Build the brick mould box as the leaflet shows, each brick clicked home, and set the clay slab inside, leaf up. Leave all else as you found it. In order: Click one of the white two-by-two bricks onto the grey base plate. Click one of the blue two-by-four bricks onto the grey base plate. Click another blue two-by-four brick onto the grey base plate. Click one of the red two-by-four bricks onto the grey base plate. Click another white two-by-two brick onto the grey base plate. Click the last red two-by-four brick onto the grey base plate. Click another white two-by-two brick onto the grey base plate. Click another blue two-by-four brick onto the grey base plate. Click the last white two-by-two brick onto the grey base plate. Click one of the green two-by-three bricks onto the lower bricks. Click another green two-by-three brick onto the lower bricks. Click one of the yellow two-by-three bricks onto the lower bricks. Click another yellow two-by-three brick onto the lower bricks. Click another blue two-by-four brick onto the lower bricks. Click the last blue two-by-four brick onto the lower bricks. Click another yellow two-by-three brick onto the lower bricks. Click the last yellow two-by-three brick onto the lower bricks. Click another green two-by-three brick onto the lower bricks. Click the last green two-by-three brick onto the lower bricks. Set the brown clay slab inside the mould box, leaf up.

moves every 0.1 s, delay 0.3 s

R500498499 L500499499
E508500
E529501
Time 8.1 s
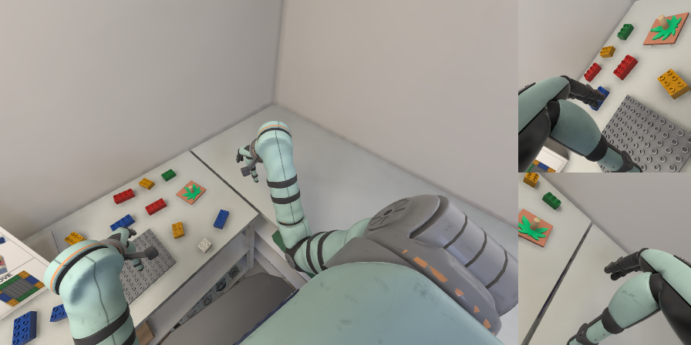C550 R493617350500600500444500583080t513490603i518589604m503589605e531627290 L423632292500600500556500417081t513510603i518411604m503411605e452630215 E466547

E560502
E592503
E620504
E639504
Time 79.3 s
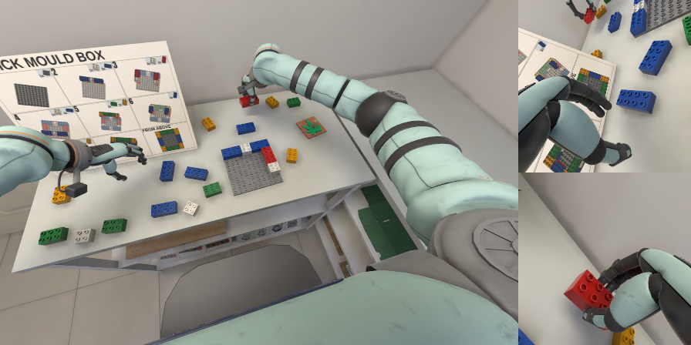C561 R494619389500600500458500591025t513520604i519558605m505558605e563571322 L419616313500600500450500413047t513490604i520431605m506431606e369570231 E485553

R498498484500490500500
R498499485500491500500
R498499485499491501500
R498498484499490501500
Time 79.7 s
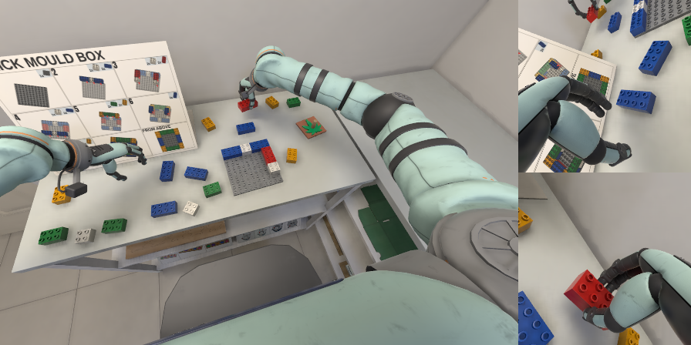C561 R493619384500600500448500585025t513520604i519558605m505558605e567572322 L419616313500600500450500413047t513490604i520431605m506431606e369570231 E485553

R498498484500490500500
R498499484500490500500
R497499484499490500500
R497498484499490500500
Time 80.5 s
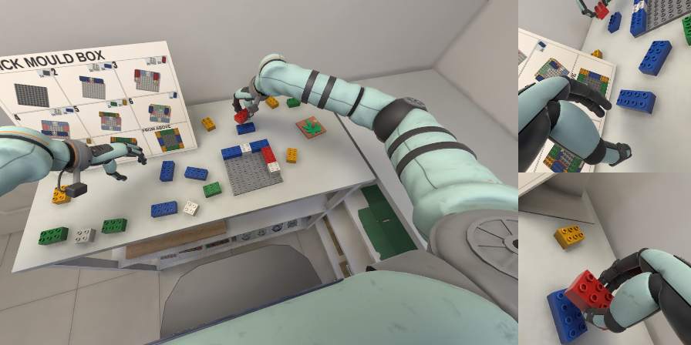C561 R490619370500600500425500566025t513520604i519558605m505558605e573573320 L419616313500600500450500413047t513490604i520431605m506431606e369570231 E485553

R498499484500490500500t502529489
R498498484499490500500
R498498484499490501500
R498499484500490501500
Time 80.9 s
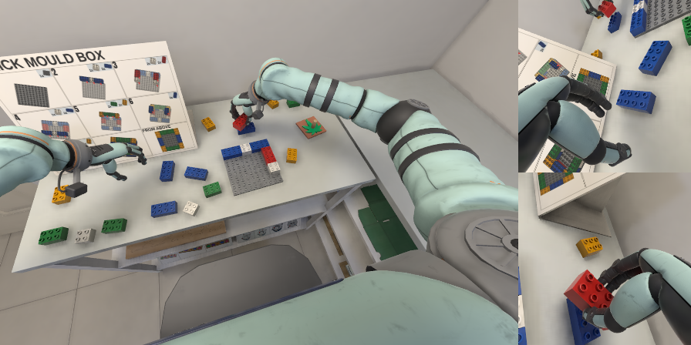C561 R489619363500600500415500552025t513520604i519558605m505558605e575574319 L419616313500600500450500413047t513490604i520431605m506431606e369570231 E485553

R498499485500491500500
R498499485500491500500
R498499484500490500500
R498498484499490500500
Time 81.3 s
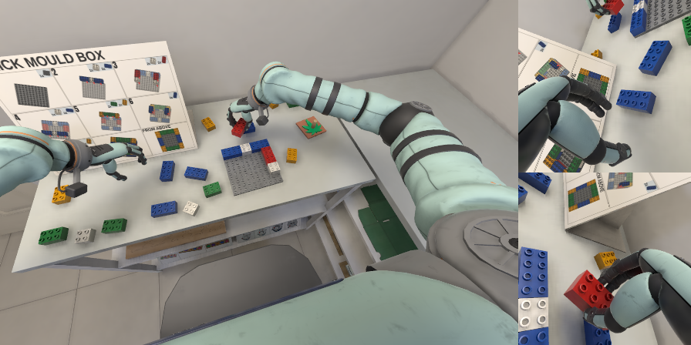C561 R487619356499600500408499539025t512520604i519558605m505558605e577574318 L419616313500600500450500413047t513490604i520431605m506431606e369570231 E485553

R498498484499490500500
R498499485500490500500
R498499485500490500500
R497498484500490500500
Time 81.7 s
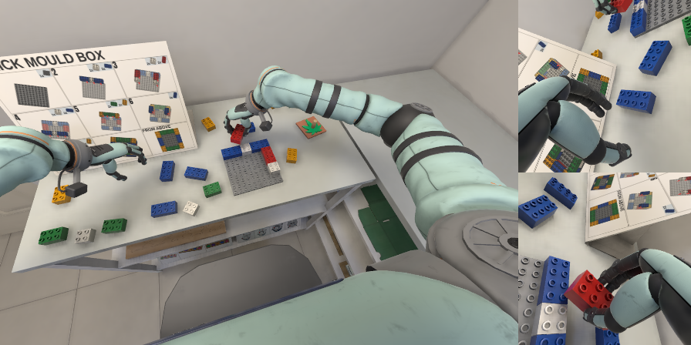C561 R486619350500600500404500526025t512520604i519558605m505558605e577575318 L419616313500600500450500413047t513490604i520431605m506431606e369570231 E485553

R497498484500491500500
R498499484499491500500
R498499484499490500500
R498499484500489500500
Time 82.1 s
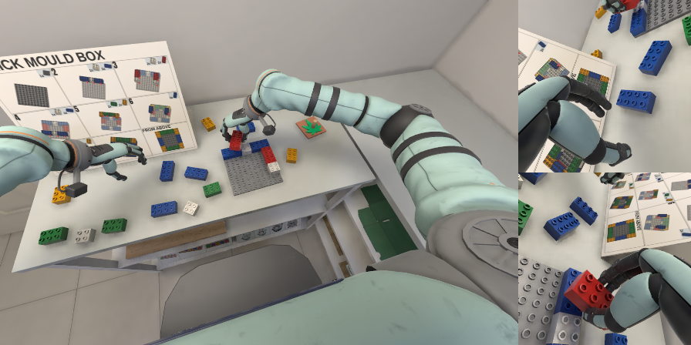C561 R485619343500600500400500509025t512520604i519558605m505558605e577575318 L419616313500600500450500413047t513490604i520431605m506431606e369570231 E485553

R497500479500486500500
R495502474500483500500
R496510476500482500500
R498518483499484500500
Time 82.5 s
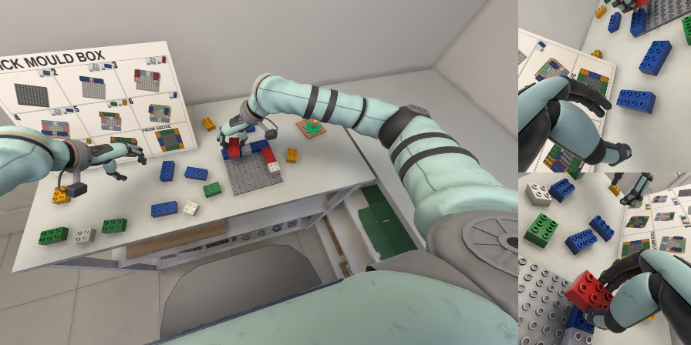C561 R484619337500600499400500496025t512520604i519558605m505558605e576576318 L419616313500600500450500413047t513490604i520431605m506431606e369570231 E485553

R499520491499491500500
R500518497500497500500
R501510498
hold
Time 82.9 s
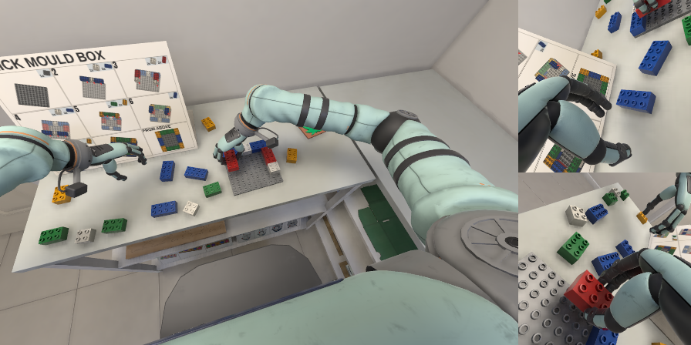C561 R482624327500600499405500469025t512520604i519558605m505558605e573580318 L419616313500600500450500413047t513490604i520431605m506431606e369570231 E485553

hold
hold
hold
hold
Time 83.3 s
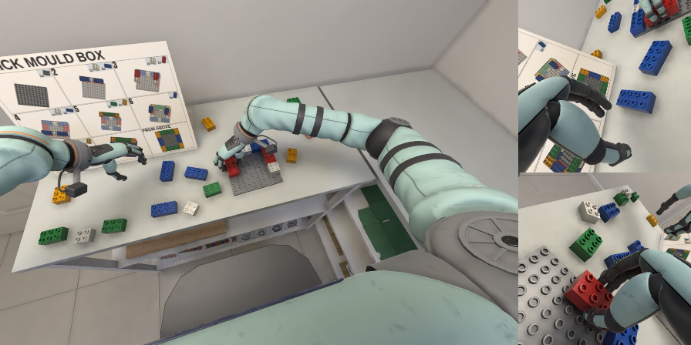C561 R482630326500600499406500466025t512520604i519558605m505558605e573583316 L419616313500600500450500413047t513490604i520431605m506431606e369570231 E485553

R501498500
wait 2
R499499503500501500500
R497499506500502500500
R497499504
R499499501501501500500
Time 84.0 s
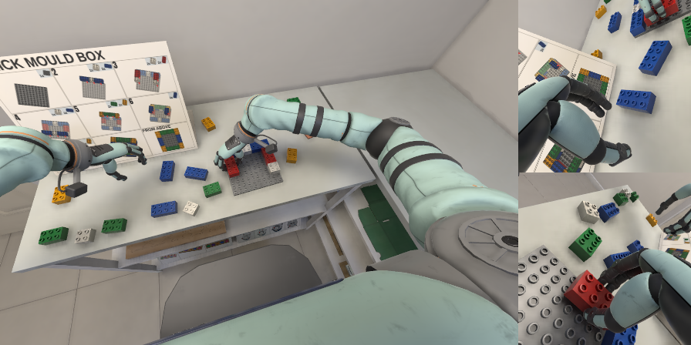C561 R482630326500600499406500466025t512520604i519558605m505558605e573583316 L419616313500600500450500413047t513490604i520431605m506431606e369570231 E485553

R501500499
R501501499
R501502499
R501502499
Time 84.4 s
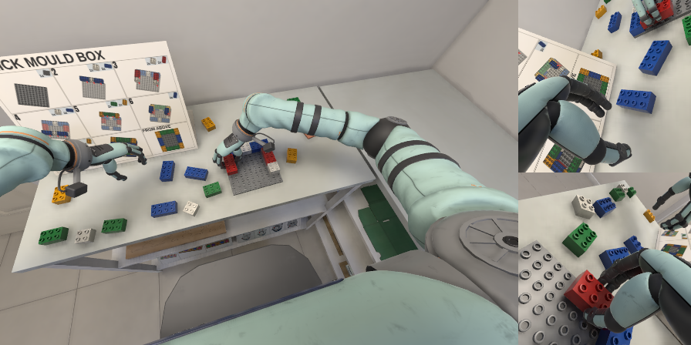C561 R481630328500600500405500468025t512520604i519558605m505558605e571583317 L419616313500600500450500413047t513490604i520431605m506431606e369570231 E485553

R501503499
R501507500
R501511500
R502514499t502529489i499485496
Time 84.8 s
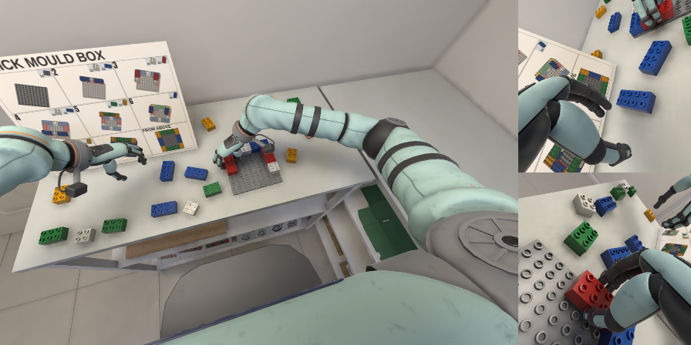C561 R481631328500600500405500468025t512520604i519558605m505558605e571583317 L419616313500600500450500413047t513490604i520431605m506431606e369570231 E485553

R502512500t504529489
hold
hold
R502504500t502523493i499488497m500490497
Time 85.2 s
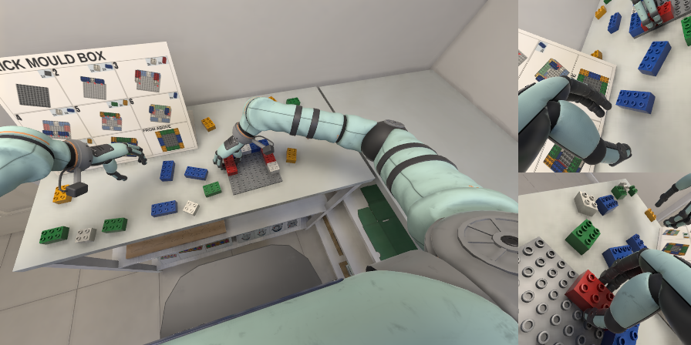C561 R480632329500600500405500468025t512520604i519558605m504558604e570584317 L419616314500600500450500413047t513490604i520431605m506431606e369570232 E485553

R502498500t500508498i500496499m500497499
R502497499t500499500i500501500m500501500
R502497499t500499500
R501496499t500499500i500502500m500501500
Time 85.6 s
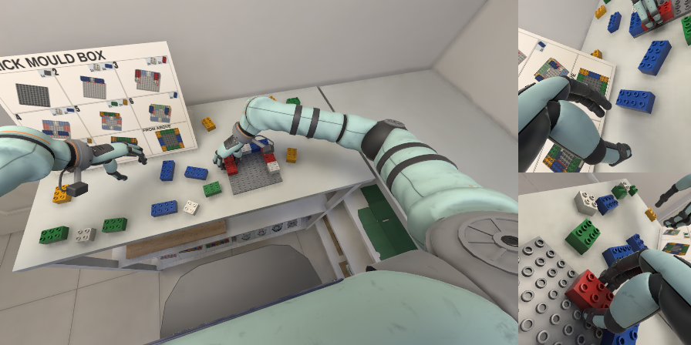C561 R480632329500600500405500468025t513520604i519558605m505558604e571584317 L419616314500600500450500413047t513490604i520431605m506431606e369570232 E485553

R501493498t500498500i500502500m500502500
R501485498t500494500i500506500m500506500
R500478498500498500500t500491500i500508500m500509500
R496475492500491500500t500493500m500507500
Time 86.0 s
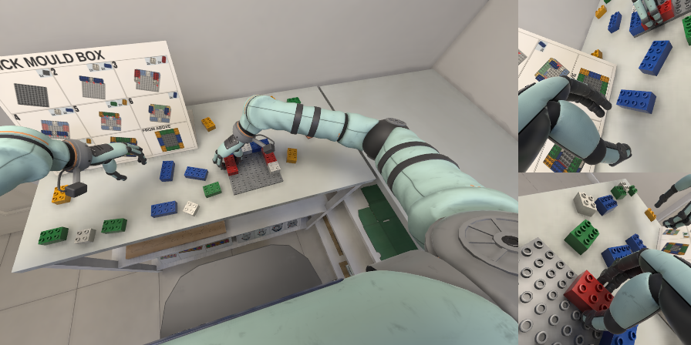C561 R481631328500600500405500468030t513517604i520560605m505560604e571583316 L419615313500600500450500413047t513490604i520431605m506431606e369570231 E485553

R491476486500485500500t500499500i500502500m501502500
R486483478499482500500t500498500i500503500m501503500
R483492473500481500500
R482496471500481500500
